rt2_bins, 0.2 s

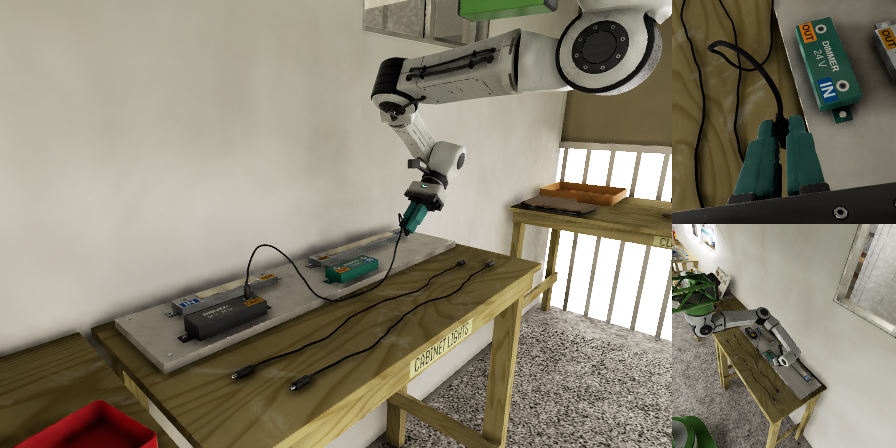R 730 -193 134, 15 68 -72, 98 -21 1, 11. Base. Camera 245 740 416, 59 -77 -26, -79 -61 0

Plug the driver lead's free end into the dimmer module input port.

0 142 139 124 155 122 128 254 128 128 128
